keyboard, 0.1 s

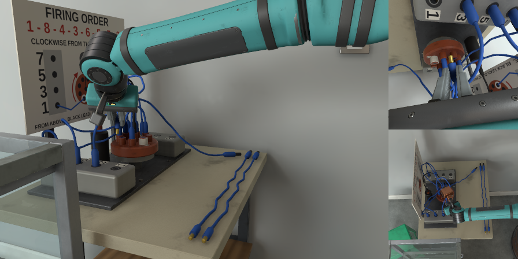R -196 161 803, -10 69 72, -99 -6 -9, 13. Camera 1142, 0 22 97, 100 0 0

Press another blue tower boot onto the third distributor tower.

> a1 f5 w17 i3 q1 x12
